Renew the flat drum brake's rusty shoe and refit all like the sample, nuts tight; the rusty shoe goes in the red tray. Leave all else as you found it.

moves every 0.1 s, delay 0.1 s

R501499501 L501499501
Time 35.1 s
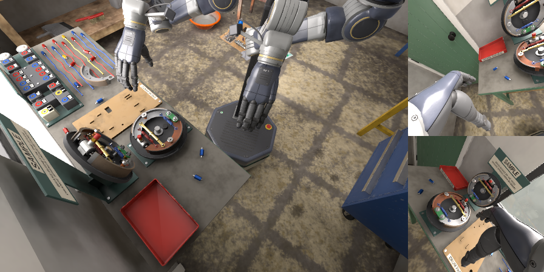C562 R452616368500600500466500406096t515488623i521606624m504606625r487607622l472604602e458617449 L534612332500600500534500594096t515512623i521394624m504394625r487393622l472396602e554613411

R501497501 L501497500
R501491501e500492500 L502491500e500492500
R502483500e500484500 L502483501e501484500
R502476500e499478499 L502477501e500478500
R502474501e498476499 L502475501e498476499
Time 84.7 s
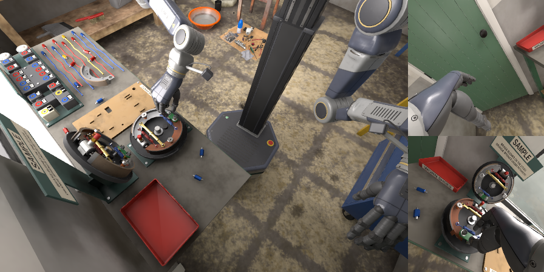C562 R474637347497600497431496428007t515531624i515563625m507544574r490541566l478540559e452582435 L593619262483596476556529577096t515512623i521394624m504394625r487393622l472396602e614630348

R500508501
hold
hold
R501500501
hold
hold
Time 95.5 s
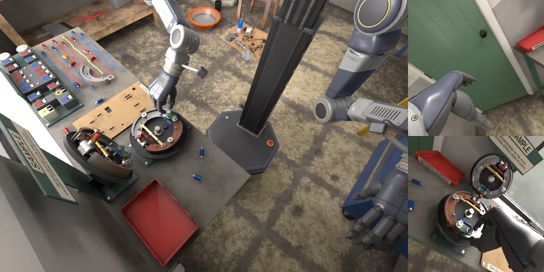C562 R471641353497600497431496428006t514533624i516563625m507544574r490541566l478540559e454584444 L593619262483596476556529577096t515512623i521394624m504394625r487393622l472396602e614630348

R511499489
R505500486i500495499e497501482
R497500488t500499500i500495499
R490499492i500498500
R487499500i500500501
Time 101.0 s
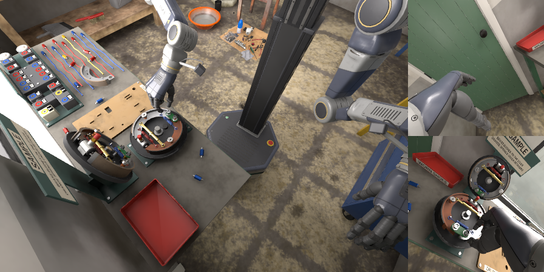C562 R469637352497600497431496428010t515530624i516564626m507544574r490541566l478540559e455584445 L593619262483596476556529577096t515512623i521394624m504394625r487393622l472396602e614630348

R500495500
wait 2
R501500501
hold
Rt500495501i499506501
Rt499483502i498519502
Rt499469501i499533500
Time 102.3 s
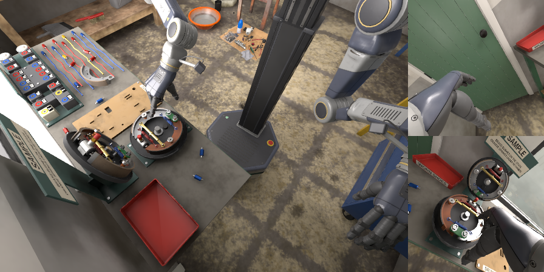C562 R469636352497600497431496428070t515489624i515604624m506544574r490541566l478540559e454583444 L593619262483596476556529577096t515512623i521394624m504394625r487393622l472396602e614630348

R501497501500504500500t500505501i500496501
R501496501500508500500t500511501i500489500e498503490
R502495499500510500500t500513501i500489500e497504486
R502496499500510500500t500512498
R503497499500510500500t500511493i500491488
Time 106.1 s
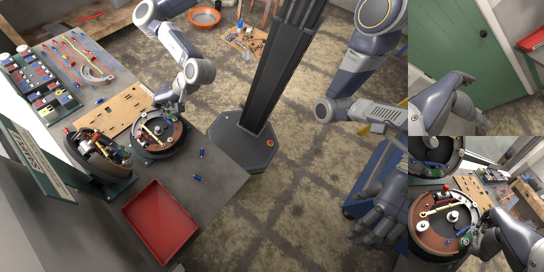C562 R471644351500600500403500525009t517529607i518564608m507543574r490540566l479539560e459595410 L593619262483596476556529577096t515512623i521394624m504394625r487393622l472396602e614630348

Rt500501500i501495500
Rt500497500i501495500
Ri501495500
Rt500500499i500499499
Rt500505498i500497497m500500498r500500498l500500498
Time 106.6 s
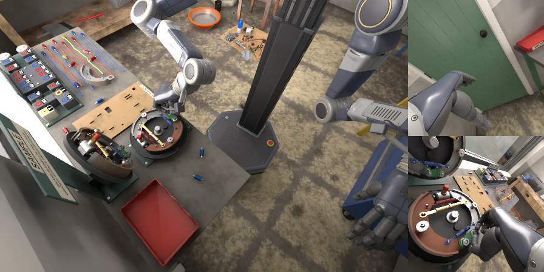C562 R471644351500600500403500525004t517531607i519557608m507543574r490540566l479539560e458594410 L593619262483596476556529577096t515512623i521394624m504394625r487393622l472396602e614630348

R501499501t501508497i501495496m500500497r500500497l501500497
Rm500500497
Rt501507497i502493496m500500497r500500497l501501497
Rm500500497r500500497
R499500501500491500500m500500497l500500498
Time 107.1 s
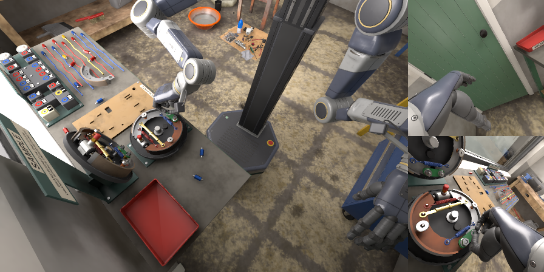C562 R471644351500600500403500524002t518533606i519557608m507543571r490540563l479539557e458594410 L593619262483596476556529577096t515512623i521394624m504394625r487393622l472396602e614630348

R499500500500475500500m500500497r500500497l500500498
R499499500500464500500e484476526
R498499500500460500500m500500497r500500497l500501498
R499500500500460500500e486470534
R499499499500460500500m500500497r499501498l500501498
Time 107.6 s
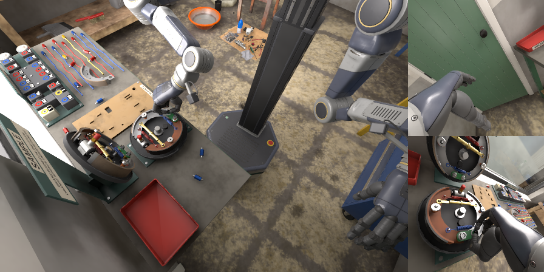C562 R471644351500600500403500478002t518533606i520557608m507544567r491540559l479540554e452585420 L593619262483596476556530577096t515512623i521394624m504394625r487393622l472396602e614630348

R499499499500460500500e492467535
R499500499499460500500
R500500499499461500500i500493497m500501499r500501499l500501499e496462528
R499499499500461499500
R500500499500460499500e498448502
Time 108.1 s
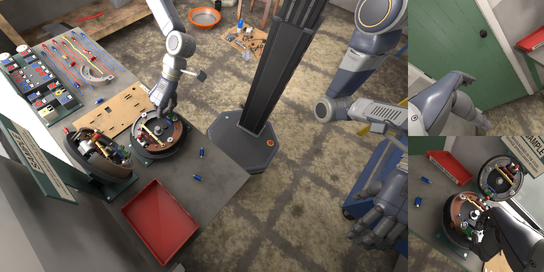C562 R471644350499600500444500417002t518534606i520557608m507544564r490541557l478541552e448567437 L593619262483596476556530577096t515512623i521394624m504394625r487393622l472396602e614630348

R500500499499460499500m500501499r500502499
R500499499499469500500
R499498499499486500500
hold
R499497500
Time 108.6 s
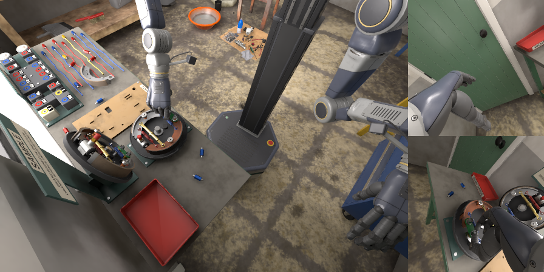C562 R471644350500600500498500400003t518533607i519557608m507545563r490543556l478542551e448542432 L593619261483596476556529577096t515512623i521394624m504394625r487393622l472396602e614630348

R499496500500500500500
hold
hold
R500499500
hold
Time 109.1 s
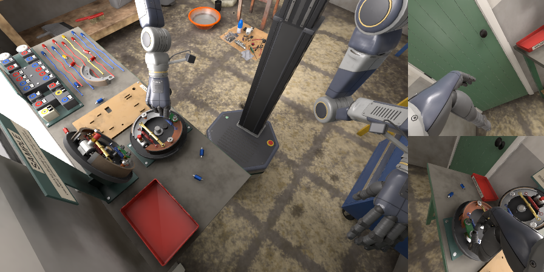C562 R471643350500600500499500400003t519533607i519557608m507545563r490543556l478542551e449541431 L593619262483596476556530577096t515512623i521394624m504394625r487393622l472396602e614630348

hold
Rt500505497i501494497
Rt500502499i500498499
Rt500499500i500501500
Rt500498500i500503500
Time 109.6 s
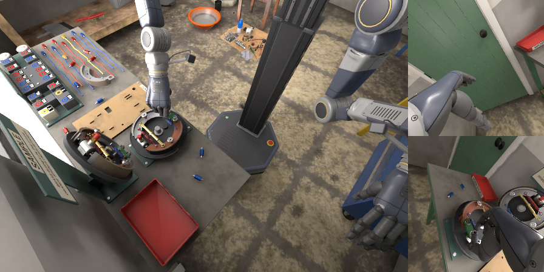C562 R471642350500600500498500400003t519533607i519557608m507545563r490543556l478542551e449541431 L593619262483596476556529577096t515512623i521394624m504394625r487393622l472396602e614630348

Rt500496500i500504500
Rt500494500i499508500m500499503r500499502l500499501
Rt499497500m500499506r500497503l501497503
Rr500499505l500499504
Rm500500506r500499503l500499503
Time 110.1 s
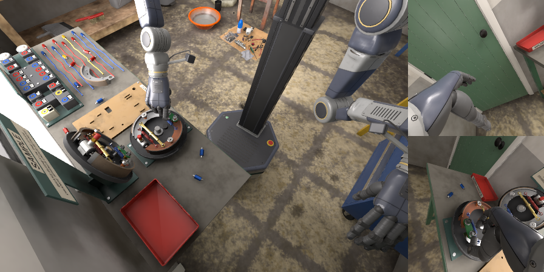C562 R471642349500600500498500400012t518528607i518565608m507544567r490541558l478540553e449541431 L593619262483596476556529577096t515512623i521394624m504394625r487393622l472396602e614630348

Rm500500506r500501505l500501504
R501498501500501500500r500499505l501499504
R501496501500508500500r500499505l501499504e499519514
R501494501500515500500e498533524
R501494501500518500500m500499501e499534518
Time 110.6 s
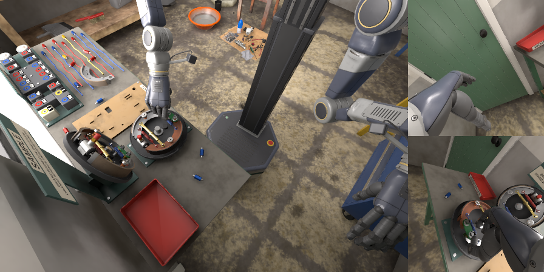C562 R471641349500600500487500401012t518528607i518565608m507544573r490540566l479539559e448548437 L593619262483596476556529578096t515512623i521394624m504394625r487393622l472396602e614630348

R501493500500519500500e499528511
R502494499500519500500e500526503
R504495498500518501500e499523496
R506497497500518501500e499523488
R506498496500518501500e498521485
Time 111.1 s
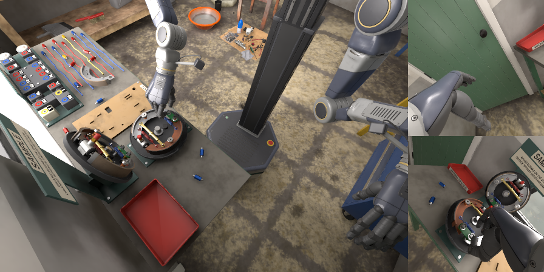C562 R472639349500600500457500410011t518528607i518565608m507543574r490540566l479539559e448559439 L593619262483596476556529578096t515512623i521394624m504394625r487393622l472396602e614630348

R506499497500518500500e500520480
R506499497500519500500e499518479
R505500497500519500500
R505501497501518500500
R506501497501518501500
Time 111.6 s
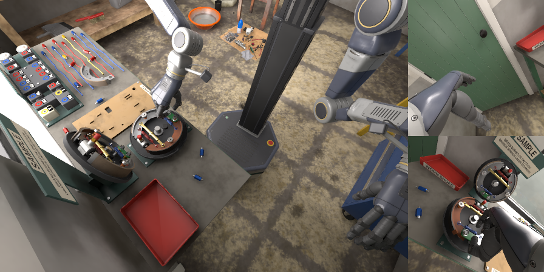C562 R475638347500600500428500431011t518528607i518565608m507543574r490540566l479539559e448570429 L593619262483596476556529577096t515512623i521394624m504394625r487393622l472396602e614630348

R506502497500518501500
R505502497500519500500e505514474
R504504498500519500500e504507473
R503505499500518500500e505507476
R502505500501518500500e507511479
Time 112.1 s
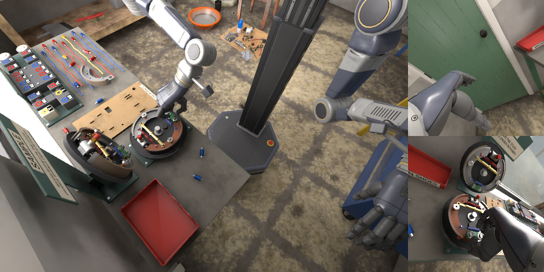C562 R477640345500600500408500460011t518528607i518565608m507543574r490540566l479539559e450578415 L593619262483596476556529577096t515512623i521394624m504394625r487393622l472396602e614630348

R501505500501518500500e508514482
R501506500500518500500e509515484
R501506501500519500500e509515486
R501505501500517501500e509513487
R500503501500510501500e506507492
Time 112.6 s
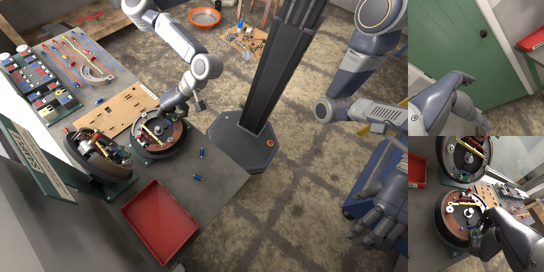C562 R477643345500600500400500494011t518528607i518565608m507543574r490540566l479539559e454585406 L593619262483596476556529577096t515512623i521394624m504394625r487393622l472396602e614630348

R500501501
R500500501
R500500501500500500500
hold
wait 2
Re503508502
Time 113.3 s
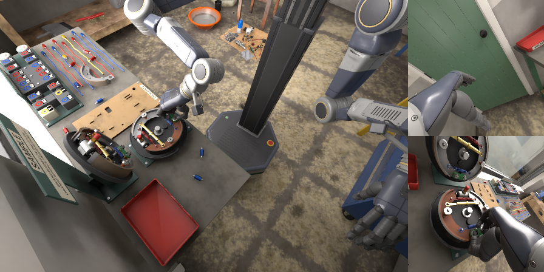C562 R477644344500600500400500500011t518528607i518565608m507543574r490540566l479539559e456587404 L593619262483596476556529577096t515512623i521394624m504394625r487393622l472396602e614630348

Re508521507
Re513530511
Re516531511
Re518530510
Re520529509
